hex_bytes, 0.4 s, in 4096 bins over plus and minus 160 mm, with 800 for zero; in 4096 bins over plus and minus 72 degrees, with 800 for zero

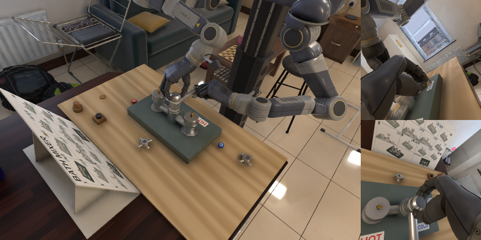R 22 537 625, -1 100 -1, -96 -2 -29, 31, tips 15 23 124, 24 69 125, 6 70 125, -10 43 56, -22 42 51. L 127 588 696, -60 70 39, 58 71 -39, 0, tips 15 -42 124, 24 -52 125, 6 -50 125, -10 -41 61, -22 -40 55. Base. Camera 713, 5 73 68, 100 -7 0

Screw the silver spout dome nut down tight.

8028008028108005249B57E375A81380C85580E7FF85280F800800800800800800800800800800800800FEA800800800800800800800800800800800800800800800800800800
